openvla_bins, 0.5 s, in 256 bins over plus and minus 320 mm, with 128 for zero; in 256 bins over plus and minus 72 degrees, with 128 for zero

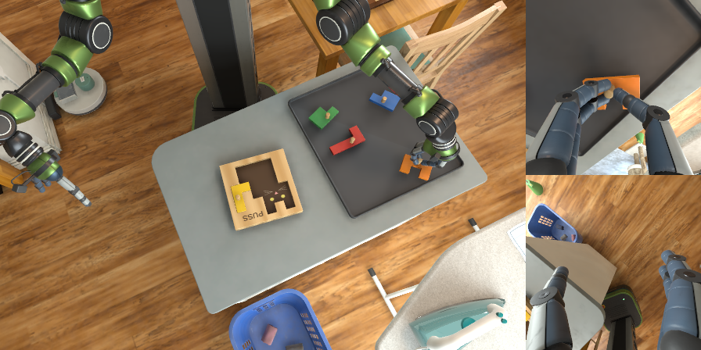R -544 51 979, 2 61 79, -92 -29 25, 126, tips 0 -75 146, 12 74 147, -12 74 147. L 493 -44 1102, -1 27 96, 82 56 -15, 2, tips 0 8 145, 12 -12 147, -12 -12 147. Base. Camera 1110, -4 -31 -95

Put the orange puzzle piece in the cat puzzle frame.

128 128 128 128 128 128 255 128 128 128 128 128 128 128 128 128 128 126 121 128 128 128 0 128 128 128 128 128 128 128 128 128 128 128 128
